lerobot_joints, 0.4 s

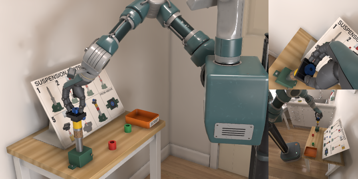R joints 134 22 -133 109 84 -64 106, 555 -68 982, 0 -1 -100, 91 -41 1, 34, tips 15 22 124, 24 71 126, 6 71 125, -9 40 66, -21 39 59. Torso joints 611. Base. Camera 136 979 1469, 18 -92 -36, -98 -18 -3
{"j1.pos": 134.0, "j2.pos": 21.8, "j3.pos": -132.9, "j4.pos": 108.8, "j5.pos": 83.9, "j6.pos": -64.5, "j7.pos": 105.5, "grip.pos": 35, "thumb_x.pos": 14.8, "thumb_y.pos": 22.3, "thumb_z.pos": 124.2, "index_x.pos": 23.7, "index_y.pos": 71.5, "index_z.pos": 125.7, "middle_x.pos": 6.4, "middle_y.pos": 71.3, "middle_z.pos": 125.5, "ring_x.pos": -9.5, "ring_y.pos": 40.3, "ring_z.pos": 65.7, "little_x.pos": -21.2, "little_y.pos": 39.1, "little_z.pos": 59.5, "t1.pos": 611.0, "forward.pos": 0.0, "left.pos": 0.0, "turn_left.pos": 0.0}

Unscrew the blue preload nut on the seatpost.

{"j1.pos": 122.9, "j2.pos": 12.4, "j3.pos": -124.1, "j4.pos": 89.6, "j5.pos": 99.8, "j6.pos": -96.2, "j7.pos": 139.6, "grip.pos": 35, "thumb_x.pos": 14.9, "thumb_y.pos": 21.8, "thumb_z.pos": 124.1, "index_x.pos": 23.9, "index_y.pos": 70.9, "index_z.pos": 125.7, "middle_x.pos": 6.4, "middle_y.pos": 71.4, "middle_z.pos": 125.4, "ring_x.pos": -9.5, "ring_y.pos": 40.5, "ring_z.pos": 66.1, "little_x.pos": -21.0, "little_y.pos": 39.1, "little_z.pos": 59.6, "t1.pos": 610.9, "forward.pos": 0.0, "left.pos": 0.0, "turn_left.pos": 0.0}
